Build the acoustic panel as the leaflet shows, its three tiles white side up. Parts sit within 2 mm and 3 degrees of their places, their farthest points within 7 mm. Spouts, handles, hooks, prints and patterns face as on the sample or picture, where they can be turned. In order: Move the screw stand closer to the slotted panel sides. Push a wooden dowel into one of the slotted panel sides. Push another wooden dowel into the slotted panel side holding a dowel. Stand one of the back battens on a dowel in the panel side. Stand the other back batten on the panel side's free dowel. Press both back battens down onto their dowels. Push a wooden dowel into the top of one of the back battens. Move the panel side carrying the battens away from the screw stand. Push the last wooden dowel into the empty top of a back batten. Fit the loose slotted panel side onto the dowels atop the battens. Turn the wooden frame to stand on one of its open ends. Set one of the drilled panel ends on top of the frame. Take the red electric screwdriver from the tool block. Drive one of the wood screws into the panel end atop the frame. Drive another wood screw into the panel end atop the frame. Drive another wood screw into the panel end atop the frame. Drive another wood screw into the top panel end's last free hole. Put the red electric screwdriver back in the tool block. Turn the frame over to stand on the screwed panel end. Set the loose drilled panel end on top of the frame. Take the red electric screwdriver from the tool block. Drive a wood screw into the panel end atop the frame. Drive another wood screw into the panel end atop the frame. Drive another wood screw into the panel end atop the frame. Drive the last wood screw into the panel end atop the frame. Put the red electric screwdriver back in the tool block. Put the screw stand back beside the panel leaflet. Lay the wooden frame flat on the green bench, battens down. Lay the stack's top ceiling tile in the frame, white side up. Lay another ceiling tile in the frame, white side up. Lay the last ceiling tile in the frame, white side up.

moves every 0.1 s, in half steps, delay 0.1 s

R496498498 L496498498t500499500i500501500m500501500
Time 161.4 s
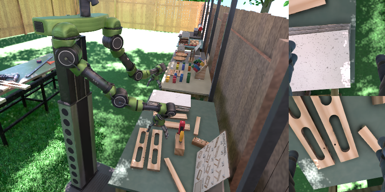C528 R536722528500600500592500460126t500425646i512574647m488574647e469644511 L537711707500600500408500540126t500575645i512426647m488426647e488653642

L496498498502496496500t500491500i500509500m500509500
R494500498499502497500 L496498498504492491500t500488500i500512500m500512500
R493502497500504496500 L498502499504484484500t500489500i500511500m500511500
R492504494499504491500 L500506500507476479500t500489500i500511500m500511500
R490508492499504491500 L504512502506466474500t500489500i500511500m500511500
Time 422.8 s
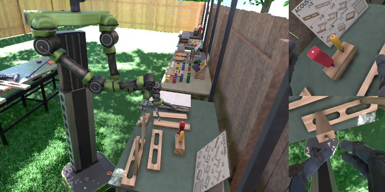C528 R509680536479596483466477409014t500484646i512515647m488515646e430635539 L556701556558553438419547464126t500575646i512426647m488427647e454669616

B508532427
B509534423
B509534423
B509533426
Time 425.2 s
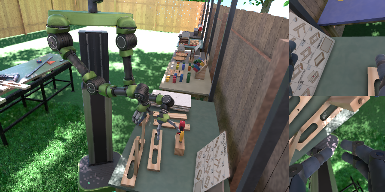C528 R500680501474596493432477430014t500484646i512515647m488515646e428635535 L551702500528555421411546500125t500572646i512430647m488430647e481669595

L504566532529480508500t500489500i500510500m500510500
L504594547536474508500t500489502i500508501m500507501
L503612562536472508500t500499500i500502500m500501500
L497620575537474509500t500490501i500509501m500508501
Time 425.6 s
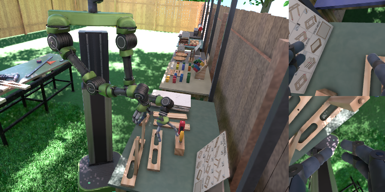C528 R500680501474596493432477430014t500484646i512515647m488515646e428635535 L552714506534568435409542497101t500559647i512441647m488440648e480669596

L494620584537478511500t500475500i500520501m500520501
L488616592540482514500t500497500i500503500m500503500
L484612597541486517500t500510498i500492499m500493499
L478604601544492520500t500517498m500488498
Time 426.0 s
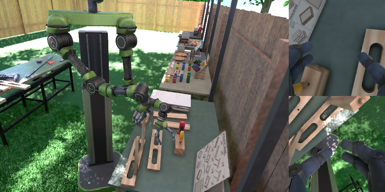C528 R500680501474596493432477430014t500484646i512515647m488515646e428635535 L552732520535581453407537495087t500552647i512448648m488447648e479669597

L473594603544496525500
L469582602545500527500i500497499m500497499
L467572601544504529500
L465562596544508531500
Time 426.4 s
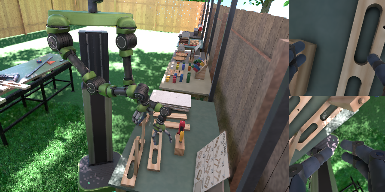C528 R500680501474596493432477430014t500484646i512515647m488515646e428635535 L547747535523594473403525501103t500561646i512440647m488441647e481669596

L464554591541510532500
L464550582539510531500
L466548572535510530500
L473550554526508521500
